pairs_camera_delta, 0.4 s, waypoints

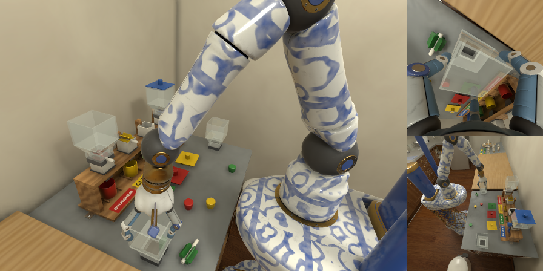R -134 228 533, -20 82 54, -91 -36 19, 95, tips 0 -55 147, 50 27 146, -49 26 146. Base. Camera 609, 7 -86 -51

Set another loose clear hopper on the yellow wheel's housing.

position x=-10 y=-148 z=+15 rotation rx=+0.0 ry=-0.1 rz=+0.1 grip=-15 thumb thumb_x=+0 thumb_y=+31 thumb_z=-5 index index_x=-46 index_y=-22 index_z=-13 middle middle_x=+44 middle_y=-22 middle_z=-14 | base forward=+0 left=+0 turn_left=+0.0
